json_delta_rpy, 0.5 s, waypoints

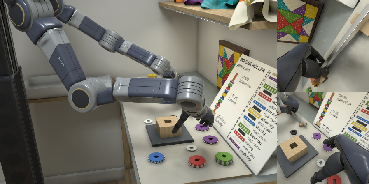R 537 -310 110, -24 41 -88, 87 50 0, 96, tips 15 -12 123, 21 106 124, 4 106 125, -13 107 122, -28 104 102. L 625 100 41, 0 50 -87, -100 0 0, 1, tips 15 -35 125, 16 -58 127, 6 -44 74, -10 -40 66, -21 -39 60. Base. Camera 290 -1111 544, 10 93 -35, 99 -13 -5

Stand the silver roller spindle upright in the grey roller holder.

{"right": {"position": {"x": 0.9, "y": -0.5, "z": -1.0}, "rotation": {"roll": -0.3, "pitch": 0.0, "yaw": 0.0}}, "left": {"position": {"x": -1.3, "y": -3.2, "z": 25.4}, "rotation": {"roll": -0.1, "pitch": 0.0, "yaw": -0.5}, "grip": 0.00, "thumb": {"thumb_x": 1.0, "thumb_y": -15.0, "thumb_z": -6.0}, "index": {"index_x": 2.0, "index_y": 15.0, "index_z": -6.0}, "middle": {"middle_x": 0.0, "middle_y": -0.2, "middle_z": -5.6}, "ring": {"ring_x": 0.0, "ring_y": 0.0, "ring_z": -5.6}, "little": {"little_x": 1.0, "little_y": -1.0, "little_z": -5.2}}, "base": {"forward": 0.3, "left": -0.1, "turn_left": 0.0}}
